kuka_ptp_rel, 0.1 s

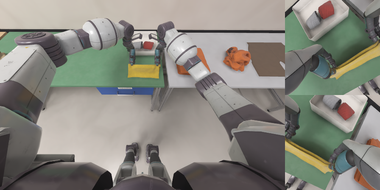R joints 59 20 -42 73 44 -103 33, 720 -126 903, -61 2 -79, 79 -3 -61, 0, tips 24 50 152, 32 70 155, 6 66 153. L joints 85 26 -91 71 80 -79 43, 725 90 904, -62 3 -79, -79 3 62, 0, tips 23 -50 153, 34 -69 154, 5 -68 153. Torso joints 554. Base. Head 0 63. Camera 111 0 1514, 46 0 -89, 0 -100 0

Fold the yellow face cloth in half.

R: PTP_REL {A1 -0.87, A2 0.69, A3 0.42, A4 2.05, A5 0.07, A6 0.04, A7 0.67}
L: PTP_REL {A1 0.14, A2 0.83, A3 -0.08, A4 2.07, A5 -0.78, A6 0.16, A7 1.37}
